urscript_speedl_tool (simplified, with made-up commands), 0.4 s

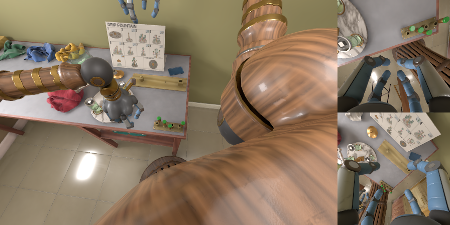R -132 295 675, 0 100 -1, 98 0 -19, 108, tips 0 -64 178, 64 0 179, 0 64 178, -64 0 179. L -184 547 255, 6 100 -5, 94 -5 34, 35, tips 0 28 179, 27 0 179, 0 -27 179, -27 0 179. Base. Camera 1603, 0 89 46, 100 0 0

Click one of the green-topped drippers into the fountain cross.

right: speedl(in_tool([0.157, 0.128, 0.049, 0.00, 0.00, 0.00]), a=5)
right: rq_move(114)
right: set_thumb([0.000, 0.000, 0.000])
right: set_index([0.000, 0.000, 0.000])
right: set_middle([0.000, 0.000, 0.000])
right: set_ring([0.000, 0.000, 0.000])
left: speedl(in_tool([0.027, 0.216, 0.059, -0.02, -0.04, 0.14]), a=5)
left: rq_move(209)
left: set_thumb([0.000, 0.000, 0.000])
left: set_index([0.000, 0.000, 0.000])
left: set_middle([0.000, 0.000, 0.000])
left: set_ring([0.000, 0.000, 0.000])
set_base([0.000, 0.000, 0.000])
